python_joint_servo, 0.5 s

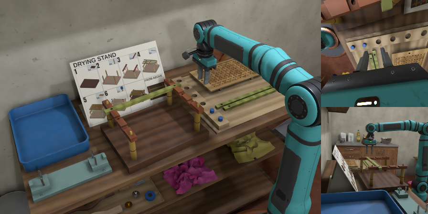R joints 3 -3 100 1 83 86, 627 -30 188, 0 1 -100, 100 1 0, 34. Base. Camera -347 675 975, 70 -35 -62, -48 -88 -4
arm.servo_j([0.058, -0.052, 1.746, 0.013, 1.443, 1.499])
arm.gripper.move(0.034)
base.move(0.000, 0.000, 0.000)

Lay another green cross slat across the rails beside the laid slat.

arm.servo_j([0.275, -0.035, 1.808, 0.001, 1.364, 1.294])
arm.gripper.move(0.000)
